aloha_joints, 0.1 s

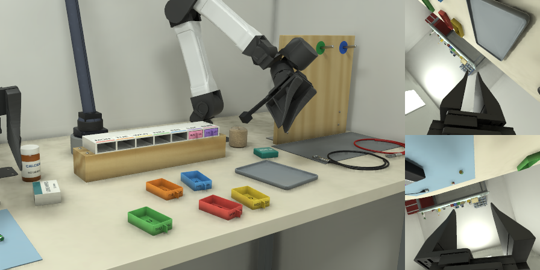R joints -5 -36 154 1 81 1, 361 -298 103, 88 9 -48, -4 99 10, 75. L joints -29 -18 146 5 37 1, 361 312 105, 78 -48 -40, 22 81 -55, 18. Camera 1088 -423 328, -79 56 -24, 57 82 2
[-0.509, -0.323, 2.541, 0.088, 0.643, 0.011, 0.25, -0.086, -0.632, 2.683, 0.022, 1.410, 0.023, 1.00]

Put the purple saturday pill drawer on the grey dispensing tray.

[-0.458, -0.327, 2.416, 0.300, 0.701, -0.009, 0.25, -0.086, -0.632, 2.683, 0.022, 1.410, 0.023, 1.00]
